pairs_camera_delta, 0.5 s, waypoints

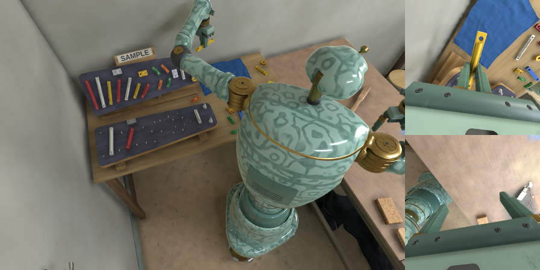R 786 -31 1101, 5 53 84, 100 -5 -3, 110. L 7 -474 1366, 5 54 84, 68 60 -43, 13. Base. Camera 1120, -5 -54 -84

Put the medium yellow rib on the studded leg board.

R: position x=+0 y=+0 z=+0 | L: position x=+0 y=+0 z=+0 grip=-13 | base forward=+0 left=+0 turn_left=+8.1
